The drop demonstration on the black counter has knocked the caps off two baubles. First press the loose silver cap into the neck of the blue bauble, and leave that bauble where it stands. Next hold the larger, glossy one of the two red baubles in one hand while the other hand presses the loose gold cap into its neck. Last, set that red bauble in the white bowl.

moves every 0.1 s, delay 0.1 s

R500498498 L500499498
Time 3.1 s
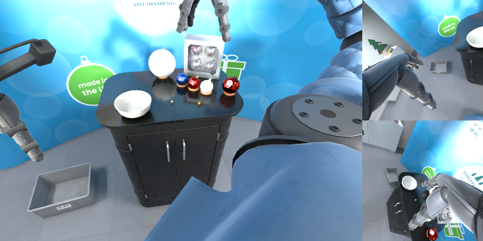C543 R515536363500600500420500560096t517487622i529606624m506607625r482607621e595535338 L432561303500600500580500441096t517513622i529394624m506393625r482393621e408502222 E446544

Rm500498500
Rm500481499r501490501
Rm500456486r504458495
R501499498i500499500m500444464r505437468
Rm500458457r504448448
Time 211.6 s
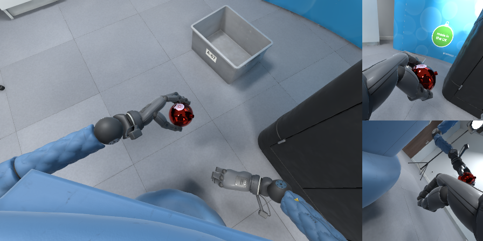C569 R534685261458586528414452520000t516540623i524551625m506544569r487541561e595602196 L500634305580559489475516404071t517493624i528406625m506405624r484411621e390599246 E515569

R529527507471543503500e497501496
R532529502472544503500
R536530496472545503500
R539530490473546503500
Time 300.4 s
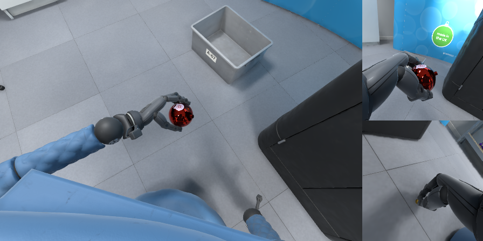C569 R584737211489599501579509439000t516542623i524553625m506544574r487540566e560613210 L500634305580559489475516404071t517493623i528407625m506405624r484411621e391599247 E515569

R500499500m500500497r500500497 Li499525499m498513499
Rm500500497r500500497e501500506 Li499525499m498513499
R500500500m500500497r500500497e501500506 Li499525499m498513499
Rt504508497m500500497r500500497e501500505 Li499525500m498513500
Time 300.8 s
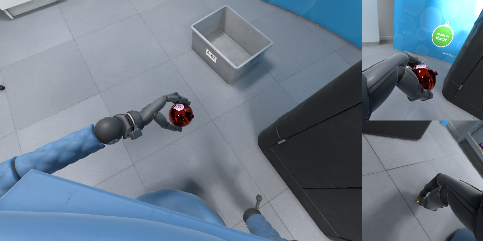C569 R584737211490599500579509439000t515543623i524552624m506544570r487540562e560613211 L500634305580559489475516404071t517493623i528407625m506405624r484411621e391599247 E515569

R499499500 Li499525500m498513500
Rm500500497r500501497e501499503 Li499525499m498513499
Li499526499m498514499
Li499526499m498514499
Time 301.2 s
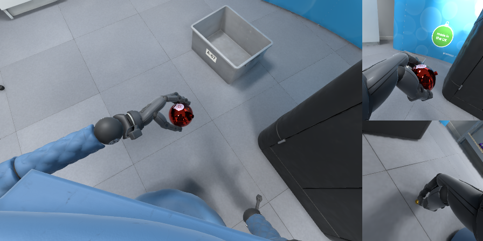C569 R584737211490599500579508439000t515543623i524552624m506544567r487541559e561613212 L500634305580559489475516404071t517493623i528407625m506405624r484411621e391599246 E515569

Rm500500497r500501498 Li499525499m498513499
Li499525499m498513499
Li499525499m498513499
R499498500 Li499525499m498513499
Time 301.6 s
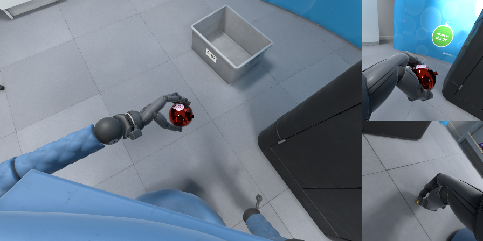C569 R584737211490599500579508439000t515543623i524552624m506544564r487542557e561613212 L500634305580559489475516404071t517493623i528407625m506405624r484411621e391599247 E515569

R499496500 Li499525499m498513499
R500495500 Li499525500m498513500
R500494499 Li499525500m498513500
R500494500 Li499525499m498513499
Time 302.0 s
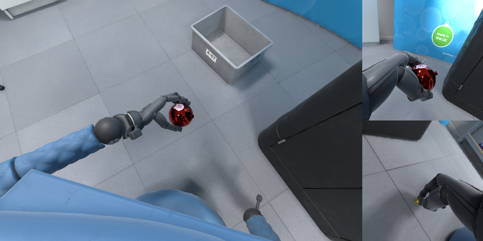C569 R584736211489599500579509439000t515543622i524552624m506544563r487542557e559613207 L500634305580559489475516404071t517493623i528407625m506405624r484411621e391599246 E515569

R500495499t505508498m500501500r500501500 Li499526499m498514499
Li499526499m498514499
Li499525499m498513499
Li499525499m498513499
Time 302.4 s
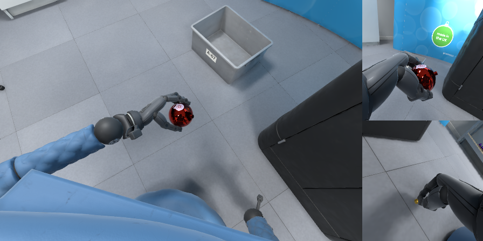C569 R584735211489599500579509439000t516543623i524552624m506545563r486543556e558613202 L500634305580559489475516404071t517493623i528407625m506405624r484411621e391599247 E515569

Li499525499m498513499
R500498500500498500500 Li499525499m498513499
R500498501500494500500 Li499525500m498513500
R500498501500491500500 Li499525500m498513500
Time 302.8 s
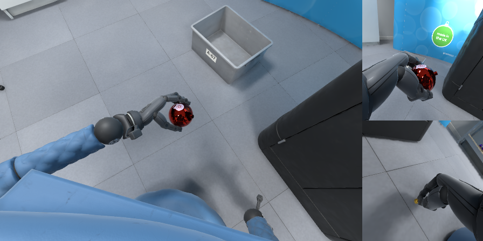C569 R584735211489599500580509441000t516543623i524552624m506545563r486543556e558613202 L500634305580559489475516404071t517493623i528407625m506405624r484411621e390599246 E515569

R500498501500490500500 Li499525499m498513499
R499498500501490500500 Li499526499m498514499
R500499501501490500500 Li499526499m498514499
R500499501500490500500 Li499525499m498513499
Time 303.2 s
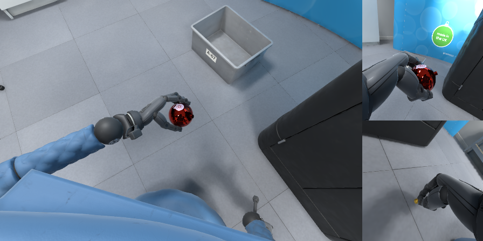C569 R583735212489599499588509454000t516543623i524552624m506545563r486543556e558612199 L500634305580559489475516404071t517493623i528407625m506405624r484411621e390599246 E515569

R500498501500490500500 Li499525499m498513499
R499498500500490500500 Li499525499m498513499
R499498501500490500500 Li499525499m498513499
R499498501500490500500 Li499525500m498513500
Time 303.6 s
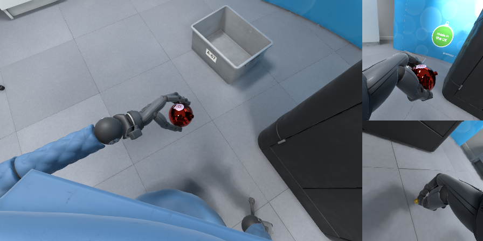C569 R583734212490599497594509468000t516543623i524552624m506545563r486543556e558612196 L500634305580559489475516404071t517493623i528407625m506405624r484411621e391599247 E515569

R500498501501491500500 Li499525500m498513500
R500498501501491500500 Li499525499m498513499
R500498501500490500500 Li499526499m498514499
R500499501500490500500 Li499526499m498514499
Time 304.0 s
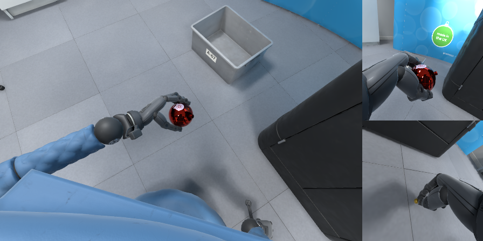C569 R583734213490599496598509483000t516543623i524552624m506545563r486543556e559611194 L500634305580559489475516404071t517493623i528407625m506405624r484411621e391599247 E515569

R499499501500490500500 Li499525499m498513499
R499498500500492500500 Li499525499m498513499
Li499525499m498513499
R501499500 Li499525499m498513499
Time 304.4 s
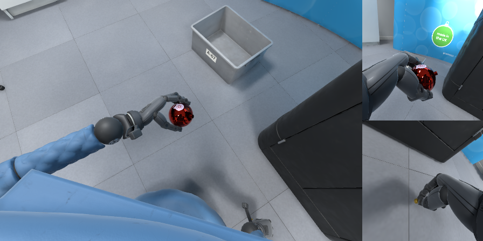C569 R583734213491599494600509496000t516543623i524552624m506545563r486543556e560611192 L500634305580559489475516404071t517493623i528407625m506405624r484411621e391599247 E515569

Li499525500m498513500
Li499525500m498513500
R500495500 Li499525499m498513499
R500488500500498500500 Li499526499m498514499
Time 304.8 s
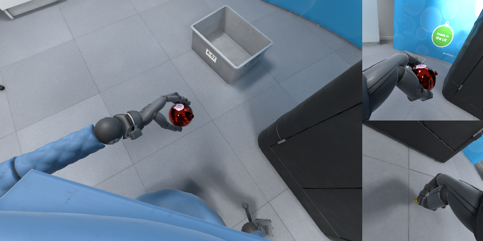C569 R583734213491599494600509496000t516543623i524552624m506545563r486543556e560611192 L500634305580559489475516404071t517493623i528407625m506405625r484411621e391599247 E515569

R500479501500495500500 Li499526499m498514499
R500470503500491500500 Li499525499m498513499
R499462505500488500500 Li499525499m498513499
R498456508500485500500e515480460 Li499525499m498513499
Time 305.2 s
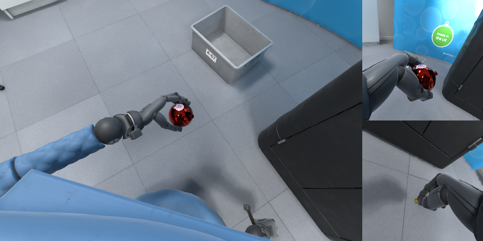C569 R583723214492599493599509506000t516543623i524552624m506545563r486543556e560607179 L500634305580559489475516404071t517493623i528407625m506405624r484411621e391599247 E515569

R498452510501483500500e521478463 Li499525499m498513499
R496452512501482500500e522478469 Li499525500m498513500
R493455513500481500500 Li499525500m498513500
R489461516500481500500 Li499525499m498513499
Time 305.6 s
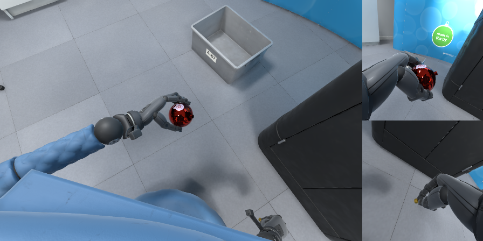C569 R582703219494599491595509531000t516543623i524552624m506545563r486543556e568597162 L500634305580559489475516404071t517493623i528407625m506405624r484411621e390599247 E515569

R485467519500482500500t505509497i499491497 Li499526499m498514499
R482472521500482500500 Li499526499m498514499
R480474523501481500500 Li499525499m498513499
R478475524501481500500e515499506 Li499525499m498513499
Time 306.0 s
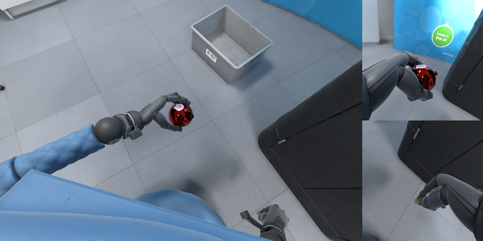C569 R575689227496599490582509556000t517543623i524552625m506545563r486543556e574592157 L500634305580559489475516404071t517493623i528407625m506405624r484411621e390599247 E515569

R477476524500482500500e515502509 Li499525499m498513499
R478477523500482501500 Li499525500m498513500
R478477522500482501500 Li499525500m498513500
R477477522501482500500 Li499525499m498513499
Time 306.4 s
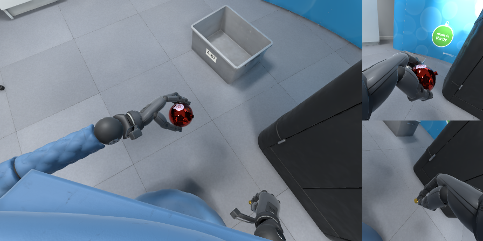C569 R565678238499599489563509577000t517543623i524552625m506545563r486543556e580592160 L500634305580559489475516404071t517493623i528407625m506405624r484411621e391599247 E515569

R475479520502482500500 Li499526499m498514499
R475480519502482500500 Li499526499m498514499
R474481518503482500500 Li499525499m498513499
R474482516503482501500e509505515 Lt505463493i499525499m498513499
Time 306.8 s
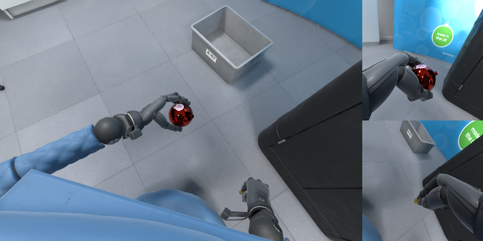C569 R555669247503600492539507592000t517543623i524552625m506545563r486543556e584595164 L500634305580559489475516404071t517493623i528407625m506405624r484411621e390599247 E515569

R474482515503482501500e510506516 Li499525499m498513499
R474482515503482500500e507507517 Li499525500m498513500
R475484514503483501500 Lt504463493i499525500m498513500
R480487512503487501500 Li499525500m498513500
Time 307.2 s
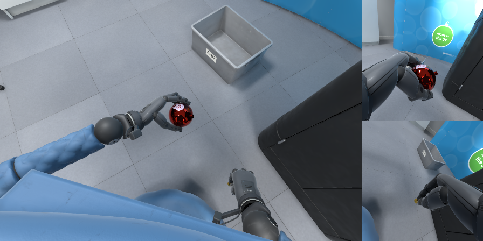C569 R543662255504600497512502599000t517543623i524552625m506545563r486543556e587597170 L500634305580559489475516404071t518493623i528407625m506405624r484411621e390599246 E515569

R486491507502491500500 Li499526499m498514499
R493494503 Li499526499m498514499
Rt502509497i499490496 Lt503463493i499526499m498514499
R500499500500500501500 Li499525499m498513499
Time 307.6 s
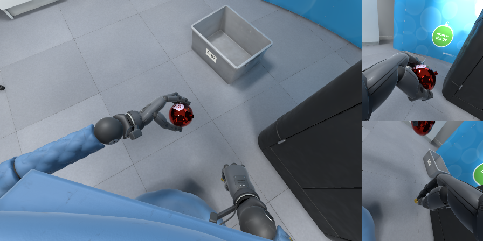C569 R538659258504600500501500600000t517543623i524552625m506545563r486543556e587599174 L500634305580559489475516404071t518493623i528407625m506405624r484411621e391599246 E515569

Li499525499m498513499
Li499525499m498513499
Li499525499m498513499
R500497500 L500496500i499525499m498514499
